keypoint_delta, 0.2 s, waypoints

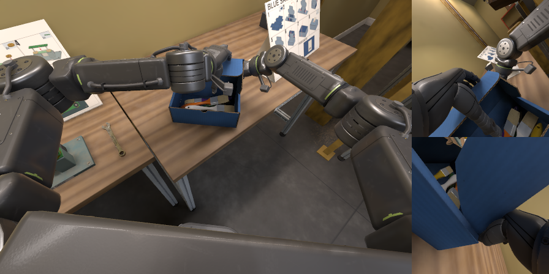R 100 442 547, -15 90 41, -96 -23 16, 0, tips 13 35 104, 20 41 105, 5 40 106, -8 34 51, -18 34 46. L 46 305 417, 20 88 43, -37 47 -80, 81, tips 13 20 99, 18 -86 104, 3 -88 104, -11 -83 102, -23 -82 88. Base. Head 6 57. Camera 512, 0 84 54, 100 0 0

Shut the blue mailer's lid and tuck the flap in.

R499501501501501501501501501t502516492i497492497m499493495r500500500l500500500 L500522504502498501499503495t499487505i500502501m500503501r500500500l500499499 B500500500
